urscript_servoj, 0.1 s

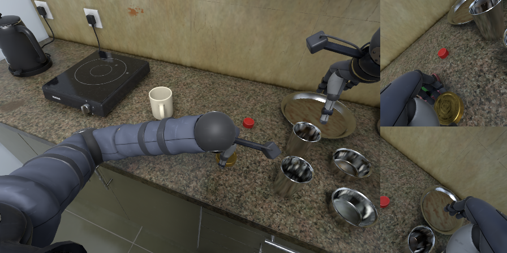R joints 73 28 -51 100 45 -102 51, 598 -121 213, 0 0 -100, 100 0 0, 96, tips 15 -12 123, 21 106 124, 4 106 125, -13 107 122, -28 104 102. L joints 52 28 -62 124 28 -104 70, 470 66 67, 0 -1 -100, -100 0 0, 53, tips 15 -14 124, 21 -82 125, 4 -81 125, -12 -76 122, -27 -78 109. Torso joints 661. Camera 124 30 533, 64 26 -72, 38 -93 0
servoj([1.2759, 0.4816, -0.8912, 1.7464, 0.7873, -1.7756, 0.8882]) # right
rq_move(0) # right
set_thumb([0.015, -0.012, 0.123]) # right
set_index([0.021, 0.106, 0.124]) # right
set_middle([0.004, 0.106, 0.125]) # right
set_ring([-0.013, 0.107, 0.122]) # right
set_little([-0.028, 0.104, 0.102]) # right
servoj([0.9095, 0.4900, -1.0791, 2.1728, 0.4802, -1.8236, 1.2226]) # left
rq_move(115) # left
set_thumb([0.015, -0.014, 0.124]) # left
set_index([0.021, -0.082, 0.125]) # left
set_middle([0.004, -0.081, 0.125]) # left
set_ring([-0.012, -0.076, 0.122]) # left
set_little([-0.027, -0.078, 0.109]) # left
set_torso([0.661])

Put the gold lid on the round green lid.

servoj([0.9475, 0.5228, -1.0195, 2.0855, 0.5413, -1.7577, 1.1354]) # left
rq_move(154) # left
set_thumb([0.016, -0.027, 0.123]) # left
set_index([0.021, -0.072, 0.125]) # left
set_middle([0.004, -0.077, 0.124]) # left
